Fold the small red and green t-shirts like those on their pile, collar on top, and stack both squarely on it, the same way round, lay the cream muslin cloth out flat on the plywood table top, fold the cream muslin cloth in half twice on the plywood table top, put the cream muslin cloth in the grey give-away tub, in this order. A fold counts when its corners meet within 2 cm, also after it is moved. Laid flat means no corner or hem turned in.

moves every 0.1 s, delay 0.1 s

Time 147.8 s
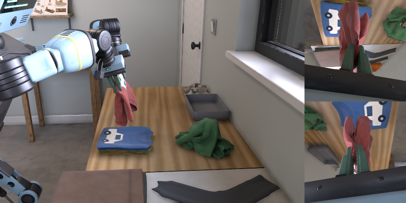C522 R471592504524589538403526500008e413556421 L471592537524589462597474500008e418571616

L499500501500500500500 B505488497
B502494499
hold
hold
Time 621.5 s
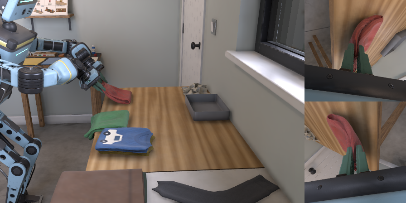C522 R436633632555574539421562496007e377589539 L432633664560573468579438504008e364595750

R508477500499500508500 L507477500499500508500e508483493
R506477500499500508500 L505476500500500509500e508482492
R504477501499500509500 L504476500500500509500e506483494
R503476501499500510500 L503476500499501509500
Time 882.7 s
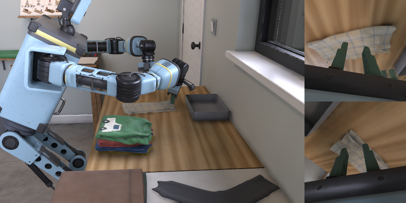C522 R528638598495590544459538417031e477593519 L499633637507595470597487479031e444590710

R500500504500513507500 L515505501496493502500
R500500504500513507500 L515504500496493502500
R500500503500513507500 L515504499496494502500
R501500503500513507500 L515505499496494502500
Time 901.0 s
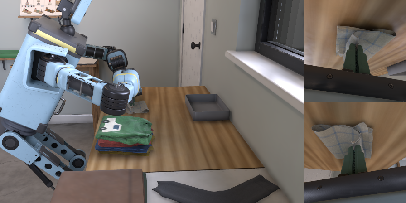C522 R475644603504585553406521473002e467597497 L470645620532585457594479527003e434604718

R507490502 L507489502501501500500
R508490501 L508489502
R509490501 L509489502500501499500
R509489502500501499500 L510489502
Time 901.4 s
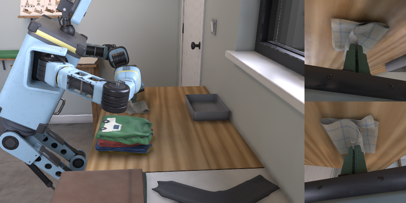C522 R479640603505584554406522474002e468595497 L474641621532585457594478526003e435601718

R510488503 L510489502
R511488502 L511488502500501499500
R511488501500501500500 L512487502
R512487502500501499500 L513487502500501499500e504488499
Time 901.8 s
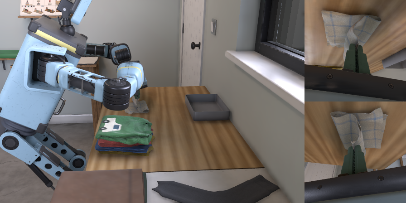C522 R483634604506584554406523475002e469592499 L478636622532584457594477525003e436598718

R513487503500501499500 L514487502500501500500
R514489503500501499500 L514488503500502500500
R515491502500502499500e503492504 L515491503
R515494502 L516495503501501499500
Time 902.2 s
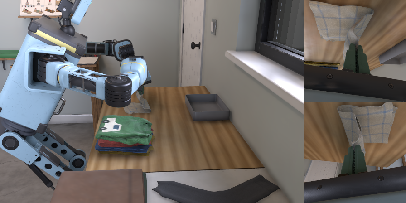C522 R490629605508584553406524477002e471590501 L485630623532584456594477523003e437594717

R516498503500501499500 L517498502501501498500
R518503503501501498500 L519502503500501498500
R519506503501501498500 L520506504500501498500
R516509503501501498500 L516509503500501498500
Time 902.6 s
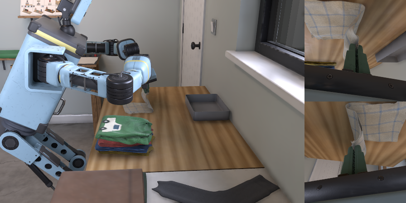C522 R496629606510584554406526478002e472590503 L492630624533584457594474522003e439594716

R511511502500501498500 L511511502501500498500
R504513500500500497500 L503514500501500497500
R497514499501499497500 L496516499500499497500
R492516499501499497500 L491516499500499497500
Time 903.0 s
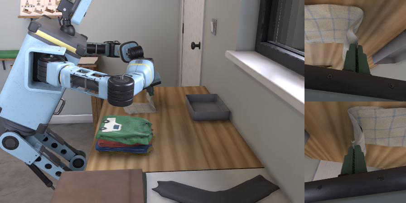C522 R500634607513583554407529479002e471593503 L496636625536583457593471521003e438598715

R491515499501500497500 L489515499501499497500
R489513498501499497500 L488513498501498497500
R488510497 L488510498501498498500
R487508497500499498500 L487508497
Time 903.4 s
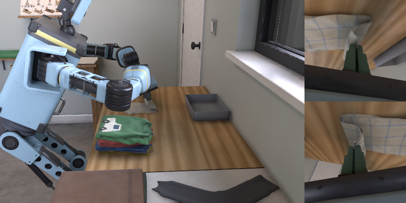C522 R495640606516582556408533478002e470596500 L491642624540582459592467523003e436601717

R486507497500498498500 L486507497500499499500
R486506497e497500495 L485506497500498498500
R486505497501499499500 L485505498501498498500
R486505497 L486505498
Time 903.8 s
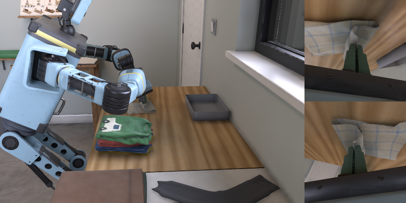C522 R489643605517581556409535476002e468597498 L485644623543581460590465524003e434604717

R487505497500499499500 L487506497501499499500
R488504498 L488505498
R489504498500499499500 L488504498
R489504498 L489504498500499500500e499501501
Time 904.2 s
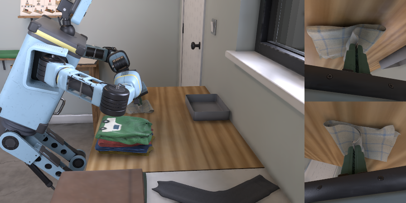C522 R484645604517581557410537475002e466599496 L479646622544581461590463525003e433606717

R490504498500499499500 L489504498500499499500
R490504498 L490503498
R492503498 L491504499
R495502498 L495502499500499500500
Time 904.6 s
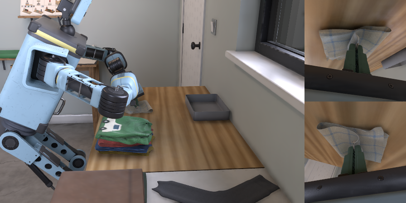C522 R479647603517580557411537474002e465600495 L474648621545580461589463526003e433607717

hold
R500500500
hold
hold
R499500499500499500500 L499500500
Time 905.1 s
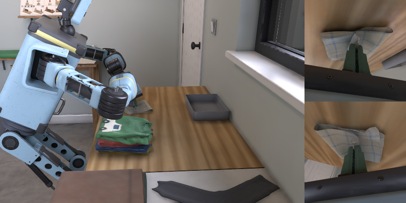C522 R479647603517580557411537474002e465600495 L473648621545580461589463527003e433608717

R499501499500498500500 L498501499500499500500
R498501498500498500500 L496501498500498500500
R497501498500498500500 L496501498500497500500
R497501498500497500500 L496501497
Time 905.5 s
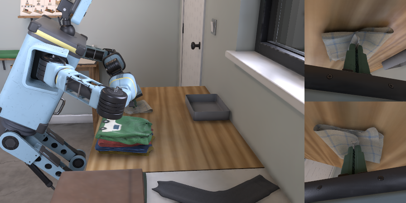C522 R478647602516580557412537472002e465600494 L472649620546580463588463529003e433609716

R497501498500497500500 L495501497500498500500
R497501498500497500500 L495501497501497500500
R497501497500497500500 L495501497501497500500
R497501497500497500500 L495501497500497500500
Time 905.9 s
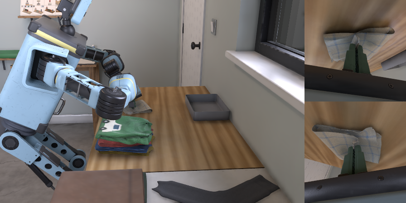C522 R476648601513580558413537468002e464600493 L470649619548581465587462532003e434610714

R497501498 L495501498500497500500
R497501498500498500500 L496501498500497500500
R497500498500497500500 L496501497500498500500
R497500498 L496501498500498500500
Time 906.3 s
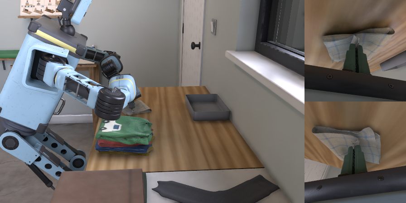C522 R475648600511580559414537464002e463600492 L468649618549580466586462535003e435612712

R498500499500498500500 L497501499500498500500
L498501499
hold
hold
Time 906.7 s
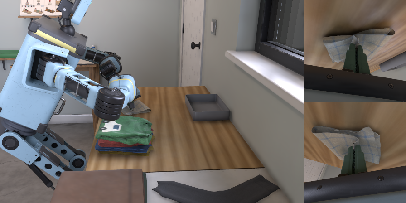C522 R475648600510580559415537463002e463600491 L467650617550580467585463537003e435613712

hold
R501498501 L501497501
R503495501500499500500 L503495502500499500500
R504493502 L503494502500499501500
R504493502499499501500e504492503 L503493502500499501500
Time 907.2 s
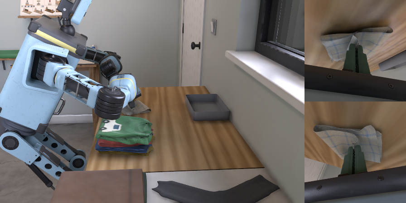C522 R476646601509580559415537462002e464599492 L468648618549581468585463538003e435612712

R504492503499498501500e505491504 L504492502499498501500
R505491503499498501500 L504491503
R505491503500498501500 L504491503499499501500
R506491503500498501500 L505490503500498501500
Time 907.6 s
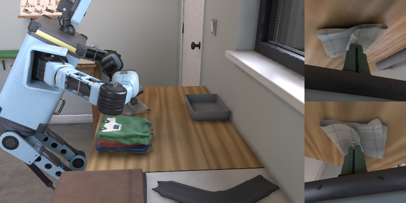C522 R478643602506581558415535460002e465596493 L470644619549581468585465540003e436610713

R506491503499498501500 L505491503500498501500
R506491504499498501500 L504491502500498501500
R506491504500498500500 L505491503500498500500
R506491503500498500500 L504491503500498500500
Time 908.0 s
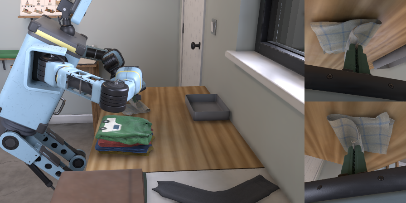C522 R480639604504581558416534457002e467594495 L472640620549581469584466542003e437607712

R505492503500498500500 L504492503500498500500
R504493503 L504492502500498500500
R505494503500499500500 L504493502
R504495502500498500500 L503494502500499500500
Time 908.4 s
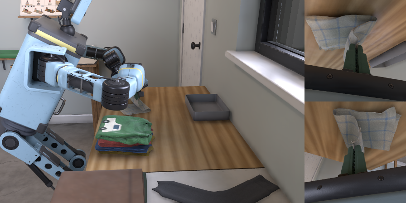C522 R483636605502581558417534455002e468592497 L474637621550581470583466545003e438605713

R502497501
hold
hold
R499500500 L499500499500499500500
R498500499500499500500 L497501498500498500500
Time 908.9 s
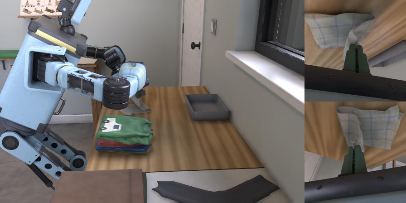C522 R483635605501581558418534454002e469592497 L474636621550581471582466545003e438605712

R497501498500498500500 L496501498500498500500
R496501498500498500500 L495501498500498500500
R496501498500498500500 L495501497500498500500
R496501498500498500500 L494501497500498500500
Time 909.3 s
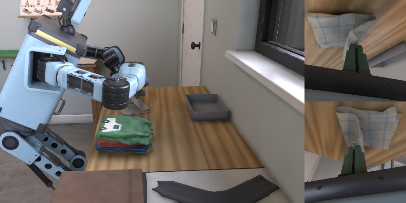C522 R482635604500581558419534452002e468592497 L472636620551581472581466548003e439606711

R496501498500497500500 L494501497500498500500
R495501498500497500500 L495501497500498500500e504499495
R496501497500498500500 L495502497500498500500
R497501497500498500500 L495501498500498500500
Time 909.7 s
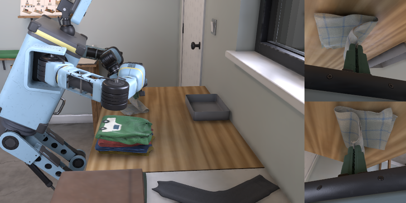C522 R480636604498581558421534449002e467593496 L470637619552581474579466550003e440606709

R497501498500498500500 L496501498500498500500
R497501499 L497501498500498500500
R498501499500499500500
L499500500
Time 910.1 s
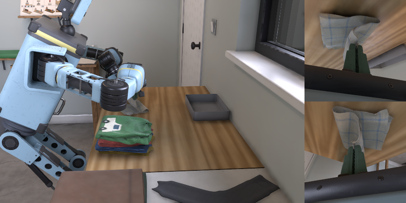C522 R478636603497581558422534448002e467593495 L468637618552581475578466552003e441607707

R500500500
hold
hold
R499502500 L499502499
R498504499500501500500 L498504499
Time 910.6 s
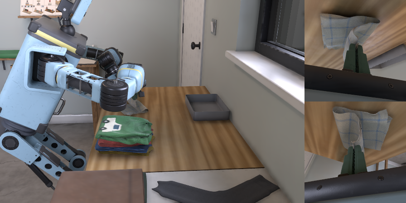C522 R478636603496581558422534447002e467593495 L468638618552581475578466552003e441607707

R497505498e499497499 L498505499500501500500
R497505498e499498499 L498505499
R497506498500501500500 L497506499500501500500
R496507498 L497507498
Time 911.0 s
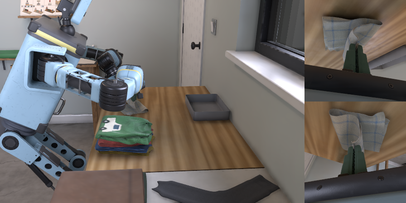C522 R477639602497581558421534449002e466593494 L467640617552581474579466551003e440609707

R496507498500501500500 L497507498501501500500
R496507498500501500500 L497507498
R497507498 L497507499500501500500
R497508498500501500500 L497508499499502500500
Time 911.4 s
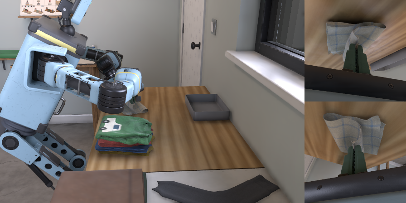C522 R475642601498581558421534450002e465595493 L466643617552582474579466550003e440610707

R496508498500502500500 L496508498
R496507498 L497508498500501500500
R496507498500501500500 L497507498
R497507498500501500500 L497507499500501500500
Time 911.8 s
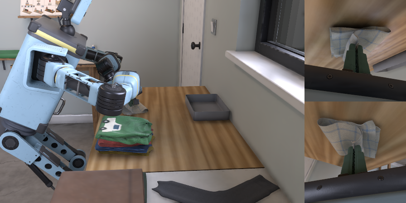C522 R474645600499581558419534452002e464596492 L464646616551581473580466549003e438613707

R497506498 L498506499500502500500
R497506498500501500500 L498506499
R498505498 L498505499
R498505499500501499500 L498504499
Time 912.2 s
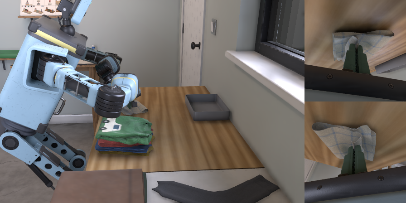C522 R472647599500581559419534453002e463598491 L463649615551581472581466547003e438614707

L499503499
hold
hold
hold
R500500499499500502510 L500500500499501501505
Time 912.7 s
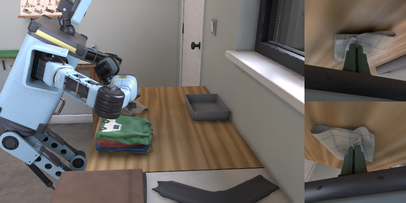C522 R472648599501581559419535453002e463598491 L463650615551581472581466547003e437615707

R500500499498500503512 L500500500499501503511
R500500500497500504500 L500500501498500504500
R500500500497501504509 L500500500497500504509
R499500500497501505500 L500500500497501505500
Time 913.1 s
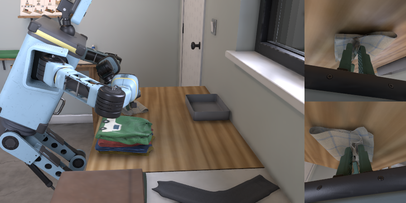C522 R472648599497583556417529453021e464598492 L463650615547583470583470548020e437614709

R499500500497500505509 L500499500497501505510
R500500500497500505500 L500499500497500505500
R500500500497500505508 L499500500497500505508
R499499500498500505500 L499500499497501505500e499496504
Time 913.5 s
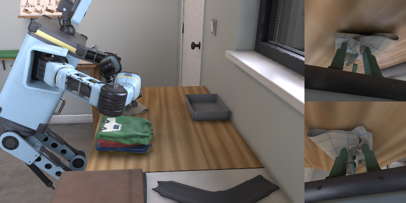C522 R472648599491585552415521452038e466597495 L463649615541585466585479548039e435614710

R499500500498501505506 L500501500497501505505
R500500500498501504500 L500500500498500504500
R500500500498500503500 L500500500498500503500
L500500499499500502500
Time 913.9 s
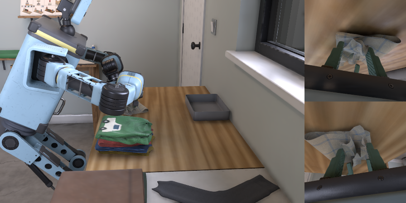C522 R472648599486586550413514452046e467597496 L463650615535586462587486548046e435613712

L500500500
hold
hold
R501497500 L500497500
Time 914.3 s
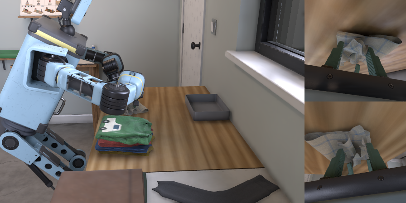C522 R472648599485586549413513452046e467597496 L463650615534586462587487548046e435613712

R501494501500500500503 L501494501500500500503
R501492501 L502492501
R501491501e502492502 L502491501
R502491501 L501490501
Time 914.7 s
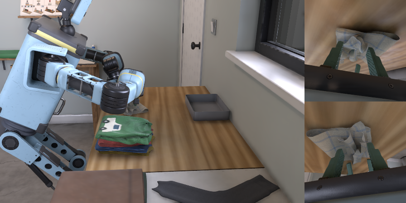C522 R472645599485586549413513452049e468595496 L463646616534586462587487548049e436611712

R502490500499500501500 L501490501500501500500
R502490500499501501500 L501490501500501501500
R502489500 L501489501499501501500
R501490500 L501490502
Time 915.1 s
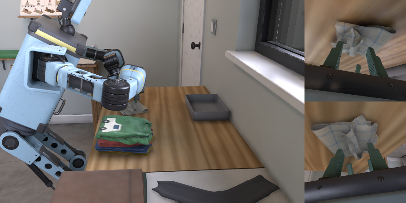C522 R473641599485586549413512453049e468593497 L464642616532586461587488547049e436608713

R501491499500501501500 L501491502
R501492499 L501492502500501501500
R502493499 L501493501
hold
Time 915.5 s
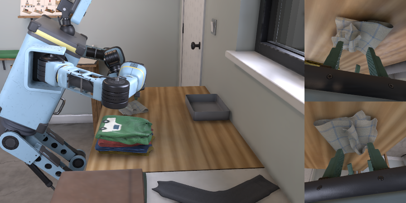C522 R474637599485586549412511453049e468591497 L464638617531586460588489546049e437606713

R500499500 L500499500
hold
hold
R503500503500500500496 L503500502500500500496
R507501505500501500490 L507500503500501499490
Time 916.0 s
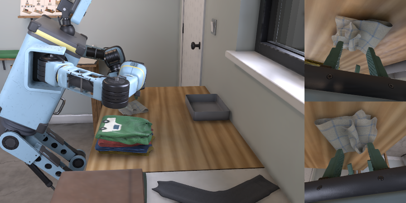C522 R474637599485586549412511453047e469591497 L465638617531586460588489546045e437606713

R509501506 L509501504
R509502505500502499493 L509501505500501500494
R508502505 L508502504500502500500
R508503505501501499493 L508502504500502499493
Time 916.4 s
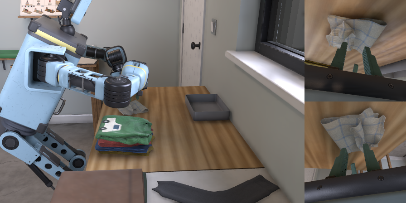C522 R478637602487586549411512455026e470591499 L469639619531586460589488544026e436606715

R508503505501501499500 L508503504501501499500
R508504505500502499491 L508503503501501499492
R506505504500502499500 L507504502500502499500
R505505503500502499494 L505504503500502499493
